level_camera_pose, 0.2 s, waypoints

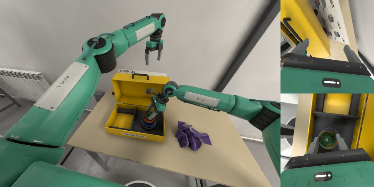R 57 473 370, -47 88 -6, -14 0 99, 53. L 88 235 627, 0 100 0, 73 0 69, 110. Base. Camera 628, 0 64 77, 100 0 0
R514618342453588494486500599053 L522559407500600500573500569110 B500500500

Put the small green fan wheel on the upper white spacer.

R514619342454588493486500599068
